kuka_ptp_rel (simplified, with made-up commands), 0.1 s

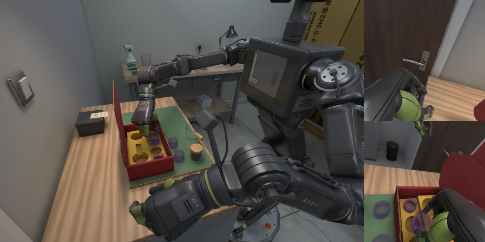R joints 75 21 -73 75 87 -61 -3, 554 13 100, -17 12 -98, 58 81 0, 21, tips 15 23 124, 15 71 125, 6 45 63, -11 42 56, -22 42 51. L joints 38 44 -12 93 55 -64 58, 620 312 184, 35 -66 -67, -88 -47 0, 14, tips 15 -26 124, 15 -67 125, 6 -44 75, -10 -40 66, -21 -39 59. Torso joints 451. Base. Camera 622 529 502, -27 -79 -54, -95 32 2

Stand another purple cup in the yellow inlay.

R: PTP_REL {A1 -0.35, A2 -0.50, A3 -0.22, A4 -0.41, A5 -0.35, A6 0.30, A7 -0.03}
R: GRIP(5.2)
L: GRIP(14.5)
